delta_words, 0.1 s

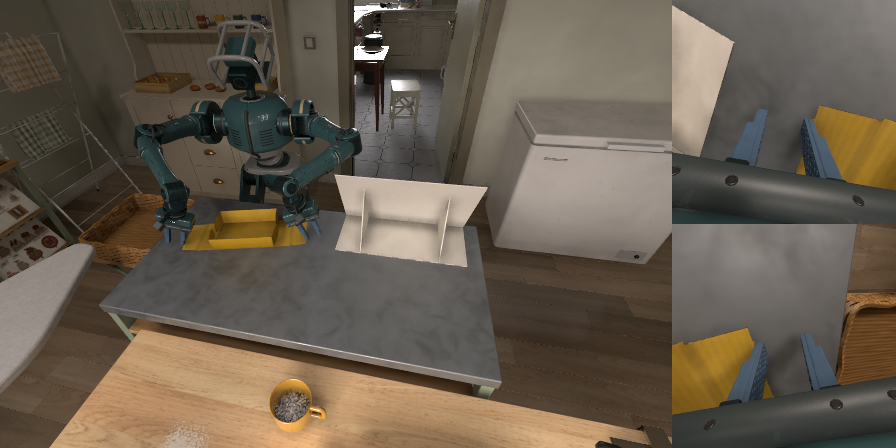R -583 735 832, -32 95 -1, -95 -32 -2, 36. L -108 735 845, 32 95 0, -95 32 -2, 36. Base. Camera 1595, -2 63 77, 100 4 0

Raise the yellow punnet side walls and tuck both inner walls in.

R right 8 up 6 near 1 tipnear 3 ccw 3 tipright 1 open 2 L left 7 up 6 tipnear 3 cw 3 tipleft 1 open 2 B500500500
